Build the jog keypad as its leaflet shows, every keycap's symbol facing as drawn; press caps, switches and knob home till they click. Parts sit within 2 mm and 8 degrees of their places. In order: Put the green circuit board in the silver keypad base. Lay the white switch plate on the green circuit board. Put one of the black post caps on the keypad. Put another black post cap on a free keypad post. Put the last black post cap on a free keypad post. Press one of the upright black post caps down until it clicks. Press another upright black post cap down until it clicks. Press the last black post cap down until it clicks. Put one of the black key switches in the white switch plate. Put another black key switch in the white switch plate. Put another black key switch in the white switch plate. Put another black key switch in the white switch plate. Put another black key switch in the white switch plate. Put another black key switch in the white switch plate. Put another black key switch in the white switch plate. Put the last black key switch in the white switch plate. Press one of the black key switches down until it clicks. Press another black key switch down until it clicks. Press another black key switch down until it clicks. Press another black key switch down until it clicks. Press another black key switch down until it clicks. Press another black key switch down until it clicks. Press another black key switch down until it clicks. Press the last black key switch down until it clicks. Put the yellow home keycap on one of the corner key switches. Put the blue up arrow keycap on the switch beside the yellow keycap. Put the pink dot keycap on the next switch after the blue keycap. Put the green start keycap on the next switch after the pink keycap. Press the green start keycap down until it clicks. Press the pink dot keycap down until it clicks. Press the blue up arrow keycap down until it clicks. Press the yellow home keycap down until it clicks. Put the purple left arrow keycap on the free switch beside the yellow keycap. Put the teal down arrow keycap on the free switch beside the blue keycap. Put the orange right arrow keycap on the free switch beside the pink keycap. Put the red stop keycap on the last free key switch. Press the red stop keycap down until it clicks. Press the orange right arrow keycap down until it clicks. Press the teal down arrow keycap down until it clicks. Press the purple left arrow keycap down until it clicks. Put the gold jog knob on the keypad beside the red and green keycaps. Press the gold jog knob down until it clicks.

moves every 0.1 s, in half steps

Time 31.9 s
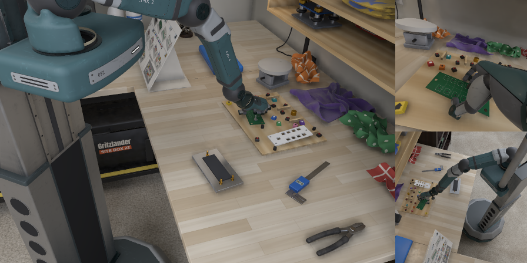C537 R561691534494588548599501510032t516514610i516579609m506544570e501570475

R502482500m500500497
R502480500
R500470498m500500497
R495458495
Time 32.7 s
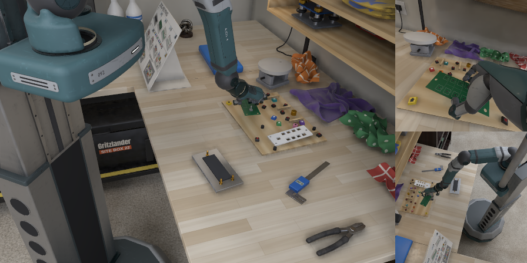C537 R553674526496587548599500510032t517514610i516579609m506544564e503549476

R422474433
R419480431
R420482433500502502500
R420482433
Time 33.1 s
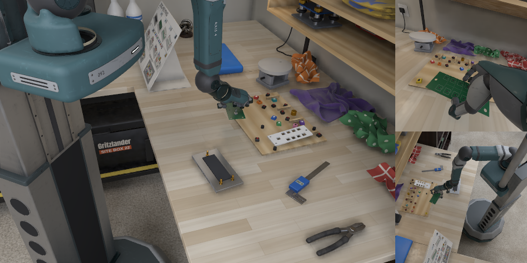C537 R537670512496587548600500509033t517514610i516579609m506545563e503539475

R422482433
R425484436
R437488445500500500500
R453490460
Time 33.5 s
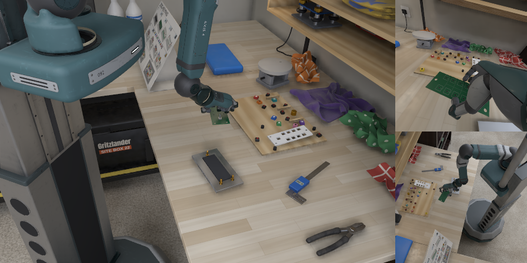C537 R523666500497587548600499508033t517514610i516579609m506545563e504534474

R472496480
R488498493
hold
R500500500
hold
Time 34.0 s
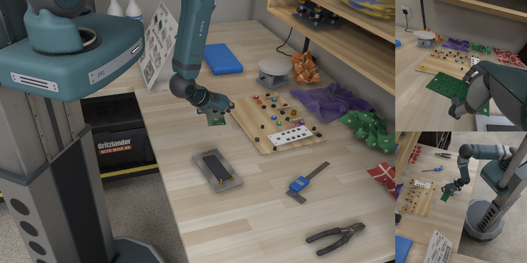C537 R521666498496588548600500508033t517514610i516579609m506545563e504534474

B500500503
B500500509
B500500517
B500500524
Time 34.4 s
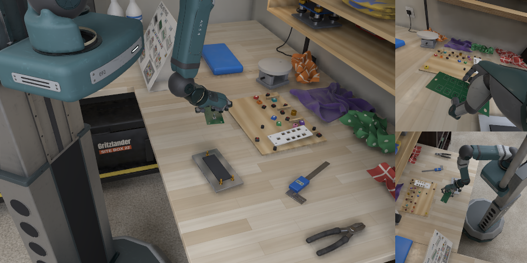C537 R519666501495588548599500511033t517514610i516579609m506545563e502534476

B500500531
R500500500 B500500538
B500500544
R498500500 B500500550
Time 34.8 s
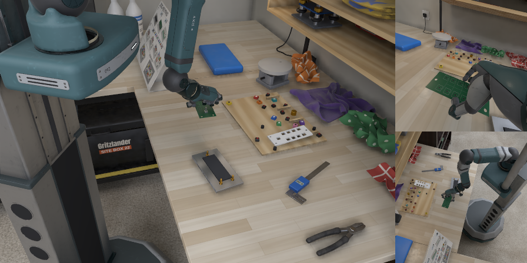C537 R510666511489588547597500522033t517514610i516579609m506545563e497534484

B500500556
B500500561
B500500566
B500500571
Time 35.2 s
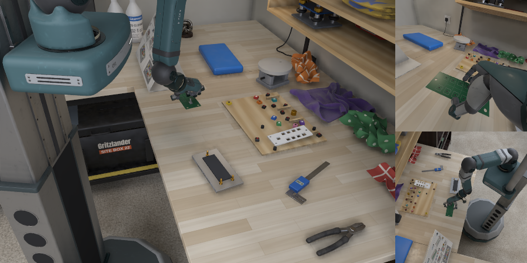C537 R494666526481587545592500539033t517514610i516579609m506545563e487534496

B500500575
R498498500 B500500579
B500500582
B500500584
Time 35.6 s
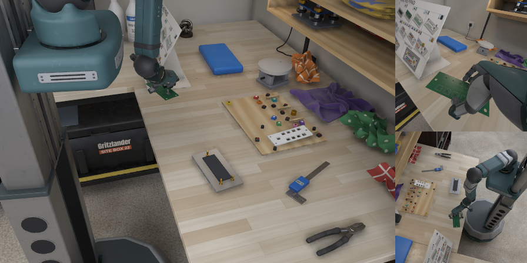C537 R470666539471587539581500559033t517514610i516579609m506545563e470534509

R500500500 B500500587
B500500589
B500500590
B500500590
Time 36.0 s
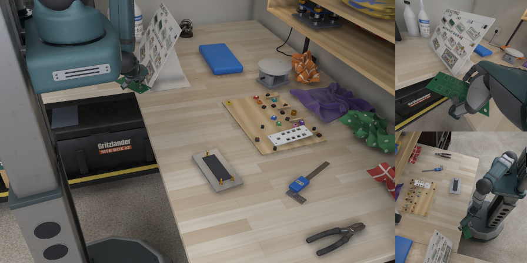C537 R441666548462587531563500578033t517514610i516579609m506545563e449534518

B500500590
B500500590
B500500588
B500500586
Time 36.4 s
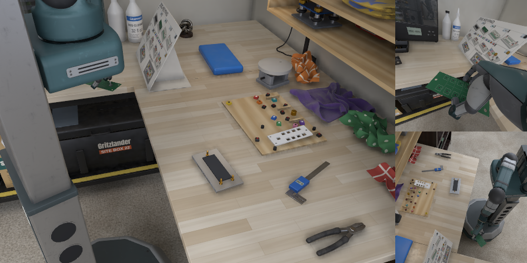C537 R410666548456587520542500591033t517514610i516579609m506545563e425534522

B500500584
B500500582
B500500578
B500500574
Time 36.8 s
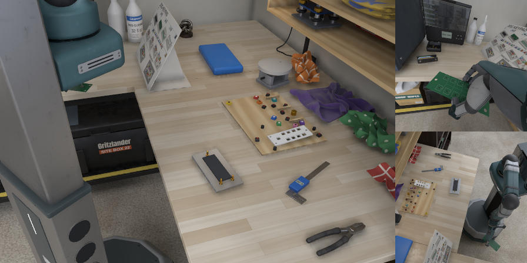C537 R383666542453587510520500598033t517514610i516579609m506545563e404534520

B500500570
B500500565
B500500560
B500500554
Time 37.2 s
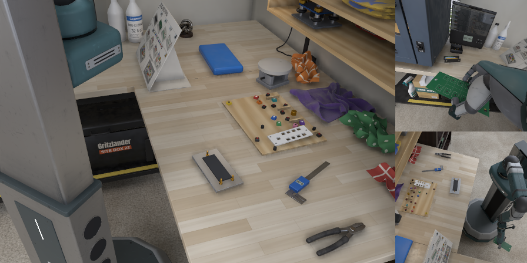C537 R363666533452587501502500600033t517514610i516579609m506545563e387534514

R502500500 B500500548
B500500542
B500500535
B500500528
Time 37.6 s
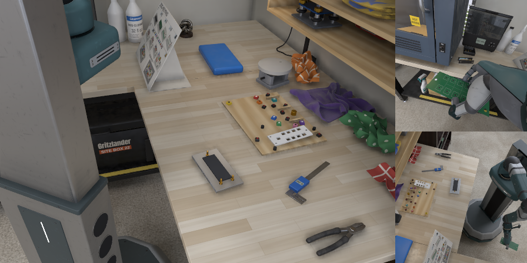C537 R352666526452587496490500600033t517514610i516579609m506545563e377534509

R500500502 B500500522
B500500515
R502498501 B500500508
B498500505
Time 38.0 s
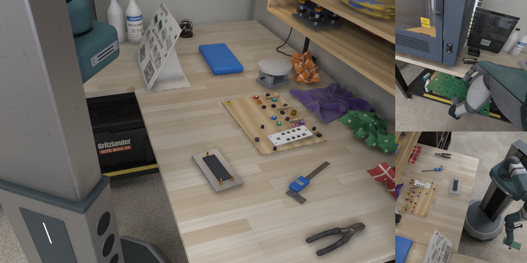C537 R348666523452588494487500599033t517514610i516579609m506545563e373534507

B493500508
B485499516
R499500496500500500500 B476499526
B467499534
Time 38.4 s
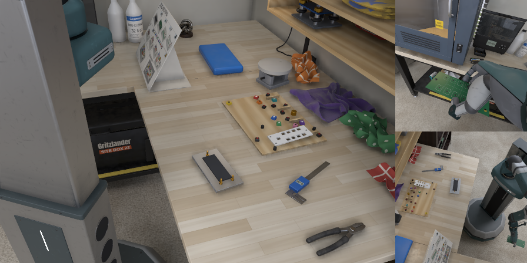C537 R341666512452587491481500598033t517514610i516579609m506545563e368534500

R500500498 B460498541
R500498498 B453498550
B447497556
B441497562
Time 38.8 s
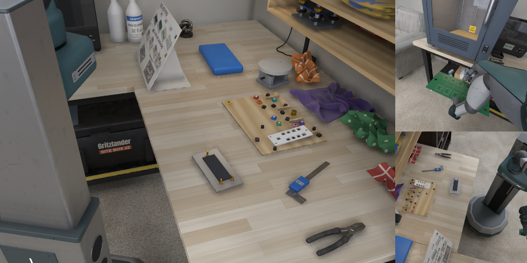C537 R324666480454587484467500594033t517514610i516579609m506545563e354534474

B436496568
B432495573
R500498498 B429495577
B426494579
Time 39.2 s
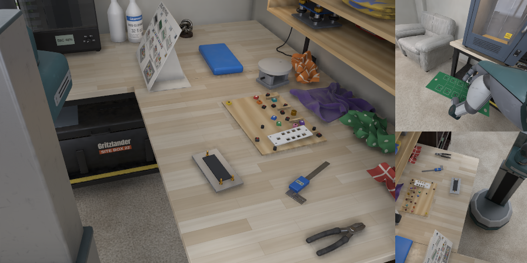C537 R309666431459588475448500585033t517514610i516579609m506545563e339534432

B425494580
B424494581
R502500500t501522493i503480493 B424494579
R502500500 B426494578
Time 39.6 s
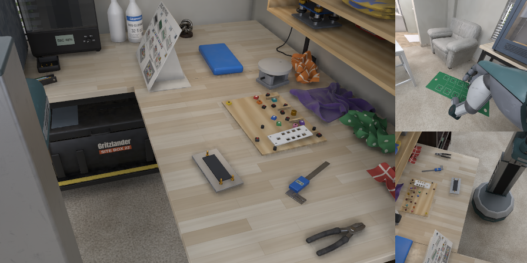C537 R305666374466588466429500571033t517514610i516579609m506545563e334534382

B428494577
B431495573
B435495568
B440496563
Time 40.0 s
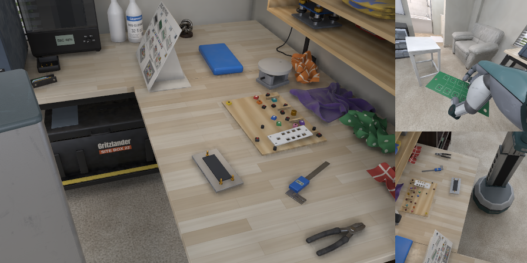C537 R312666323474587459416500554033t517514610i516579609m506545563e339534336

B446496558
R500500502 B452497550
B458498543
R500500502 B465498534
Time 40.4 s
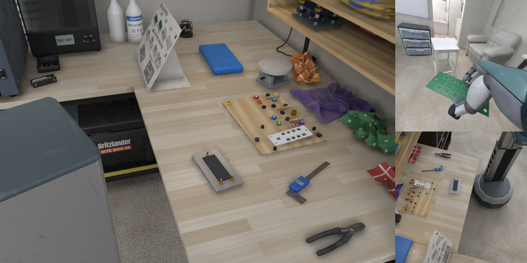C537 R324666290480588456409500542033t517514610i516579609m506545563e349534305

B473499528
R499500502 B481499518
R499500504 B489499509
hold
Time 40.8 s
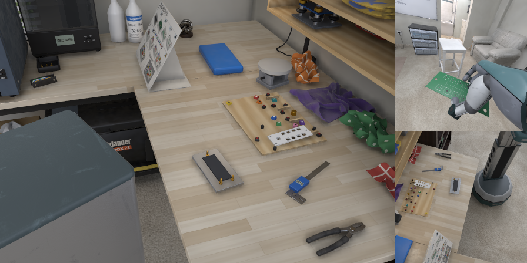C537 R329666279482588455407500537033t517514610i516579609m506545563e355534293

hold
hold
hold
hold
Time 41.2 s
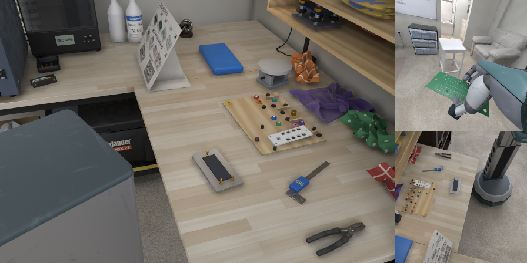C537 R329666279482588455407500537033t517514610i516579609m506545563e355534293

hold
hold
hold
R514500523500506500500 B500500500
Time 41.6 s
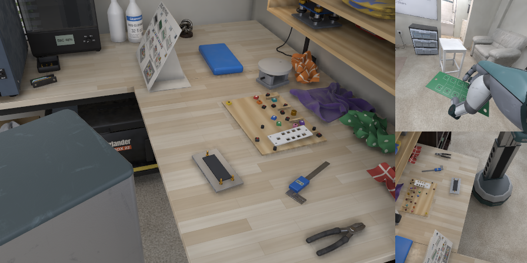C537 R329666279482587455407500537033t517514610i516579609m506545563e355534292

R529502551500512500500
R544502578500518500500
R550502593500524500500
R553504600500528500500
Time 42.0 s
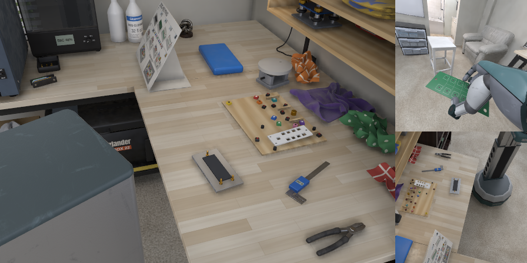C537 R338666295476587458413500550033t517514610i516579609m506545563e353536302

R556506602500530500500
R556504604500532500500
R556504602500532500500
R556504604500534500500
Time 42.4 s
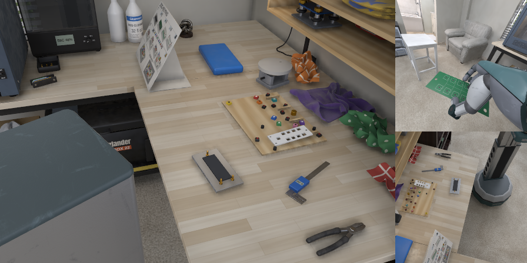C537 R349667315467587464427500568033t517514610i516579609m506545563e353542320

R556504602502536500500
R556504604500538500500
R556504602500540500500
R556504604500540500500
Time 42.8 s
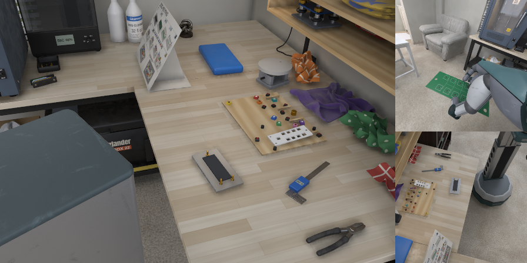C537 R360668336458587474448500585033t517514610i516579609m506545563e359546342

R558504603502540500500
R558502603502540500500
R558502603501540498500
R556504602500538498500
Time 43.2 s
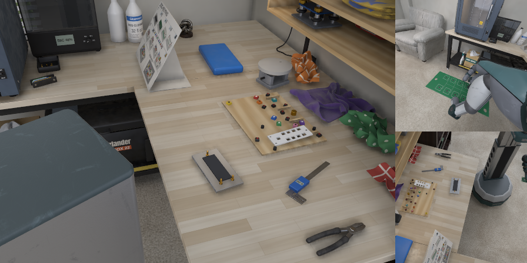C537 R371669356454588487473500596033t517514610i516579609m506545563e372547363

R556504602500538500500
R556502604502538500500
R556502604502536500500
R558502601500534498500
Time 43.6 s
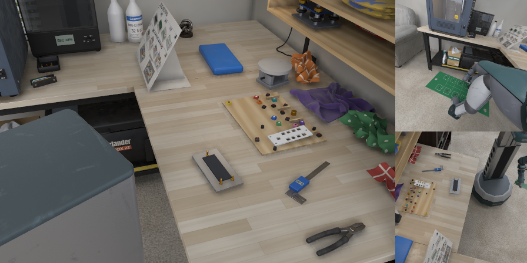C537 R382669377451587499499500600033t517514610i516579609m506545563e388545378

R558502603500532498500
R558502603502530500500
R558502601502528500500
R557504599500526498500
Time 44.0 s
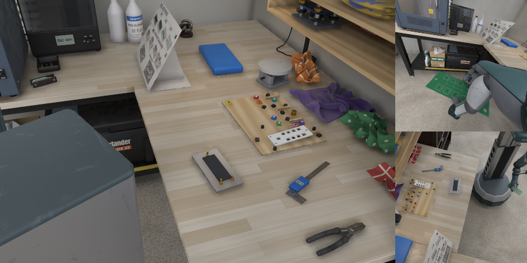C537 R393670398452587509519501598033t517514610i516579609m506545563e404541387

R558502601500524498500
R558502601502522500500
R558502601502520500500
R558502601500520498500
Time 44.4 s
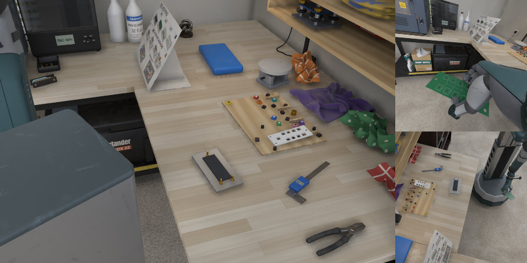C537 R404671418454587516534500594033t517514610i516579609m506545563e417539391

R560502601500518498500
R561502598500518500500
R563502596502516500500
R573502589500518500500
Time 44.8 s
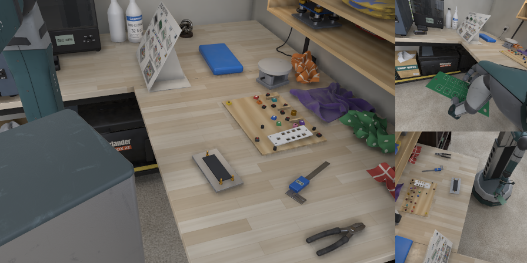C537 R415671439457588522545500589033t517514610i516579609m506545563e427539393

R585502576500518498500
R598504556500520498500
R608504537502522500500t499522493i503480494
R616504519502524500500
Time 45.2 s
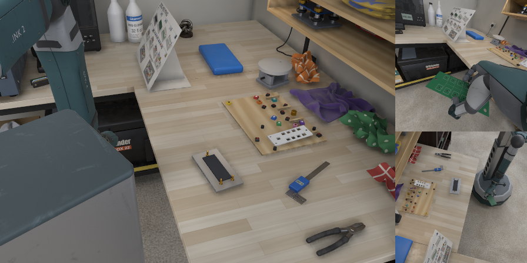C537 R435672449460588528558501582032t517515610i515579609m506545563e439541393

R617504508500522500500
R618506502500522498500
R617506500500522500500
R617506500500522500500
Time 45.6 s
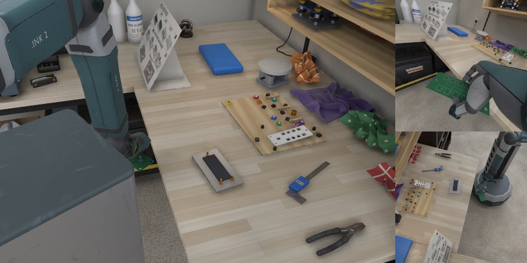C537 R458674450465588533570501571032t516515610i515580610m506545563e453542392

R617504500500522500500
R619504500500522500500i504478492
R619504500500522500500
R617506500500520498500
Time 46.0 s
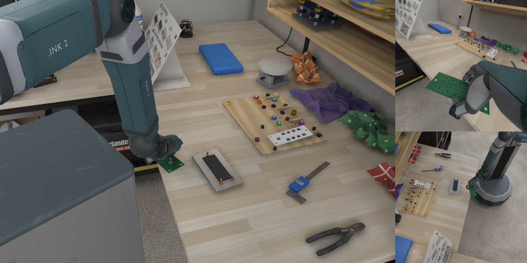C537 R482675451471588538580501560032t516515610i516580610m506545563e466545389

R617506500500520498500
R617506498500520500500
R619504498500520500500
R617504498500518500500
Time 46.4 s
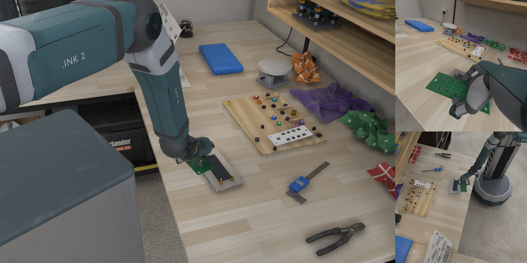C537 R505676451476588541588501548032t516515610i516580610m506545563e477549384

R617504500500518498500
R615504499500516498500
R609504498500516498500t502521493
R583508496500512500500
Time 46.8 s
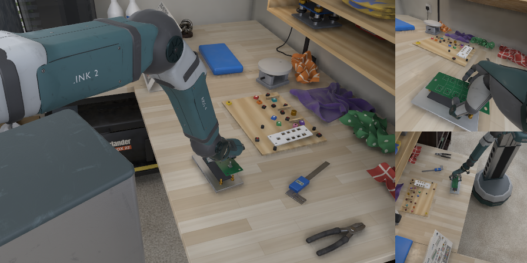C537 R527677451481588544592501538032t516515610i516580610m506545563e485555379

R553510497500508500500
R528508497
R518506498
R510502498501502498500
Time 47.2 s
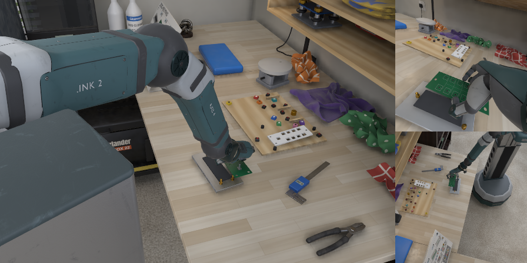C537 R533679451482588544593501536032t517515610i516580610m506545563e488560376

R506502499
R502500500
hold
hold
R477500506500498502500
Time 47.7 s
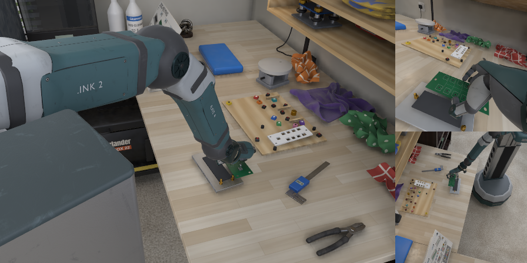C537 R533679451483588544593501536032t517515610i516580610m506545563e488560376

R455500511503496503500
R442500516503496503500
R446500515503496503500
R463508509500496502500
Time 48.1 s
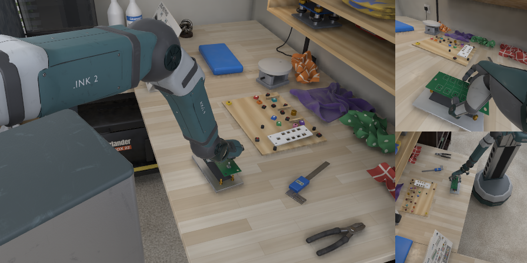C537 R524679454479587545592502538032t517515610i516580610m506545563e484558379

R483516504
R492518502
R499514502
R500510500
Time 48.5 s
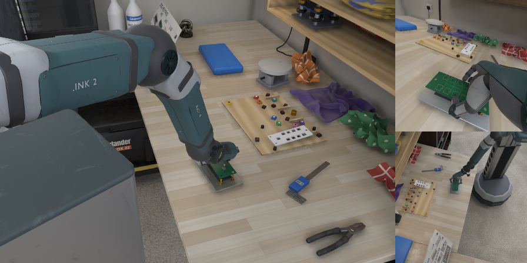C537 R521682454479587545592502539032t517515610i516580610m506545563e483561379

R500508500
R500508500
R500510500
R500510498
